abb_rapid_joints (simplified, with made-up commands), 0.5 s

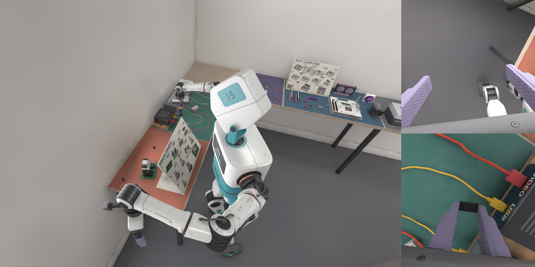R joints 91 104 -106 74 -86 76 -111, 238 -711 878, 0 0 -100, 99 -15 0, 31. L joints 124 35 -111 71 -64 98 -147, 532 255 1149, 0 0 -100, 0 -100 0, 128. Torso joints 390. Base. Camera 400 601 2029, -17 -67 -73, -98 21 4
T_ROB_R: MoveAbsJ [91.3,103.7,-105.8,73.9,-86.3,75.9,-111.5], v10, fine, tool0;
T_ROB_R: g_MoveTo 31.3;
T_ROB_L: MoveAbsJ [123.6,34.7,-110.9,71.2,-64.1,98.3,-146.7], v10, fine, tool0;
T_ROB_L: g_MoveTo 128.0;
Set_torso [389.7];
Set_base [0.0,0.0,0.0];

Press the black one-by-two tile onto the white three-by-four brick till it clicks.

T_ROB_R: MoveAbsJ [96.3,102.2,-96.6,89.5,-91.2,90.3,-76.7], v300, fine, tool0;
T_ROB_R: g_MoveTo 28.4;
T_ROB_L: MoveAbsJ [123.6,34.8,-111.0,71.3,-64.2,98.2,-146.7], v10, fine, tool0;
Set_torso [390.8];
Set_base [-0.1,0.0,0.0];
